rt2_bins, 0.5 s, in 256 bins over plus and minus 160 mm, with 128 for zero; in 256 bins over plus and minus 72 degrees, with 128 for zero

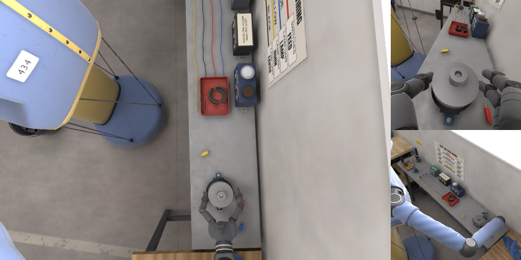R 736 -248 79, -26 77 -59, 91 40 12, 100, tips 0 -59 176, 15 68 178, -15 59 179. Base. Camera 577 -102 1009, -3 8 -100, 94 33 0

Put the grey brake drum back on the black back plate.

0 128 128 113 128 128 128 112 128 128 128 128 128 128 128 128 128 128 128 128
